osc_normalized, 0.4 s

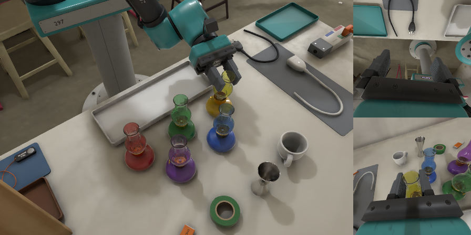R 704 131 123, 95 0 -32, 0 -100 0, 32. L 492 309 236, 0 0 -100, 0 -100 0, 94. Camera 1047 -163 599, -53 24 -82, 46 89 -3

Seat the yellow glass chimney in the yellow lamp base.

[-0.003, -0.002, -0.024, 0.000, -0.122, 0.001, 1.00, 0.000, 0.000, 0.000, 0.000, 0.000, 0.000, -1.00]
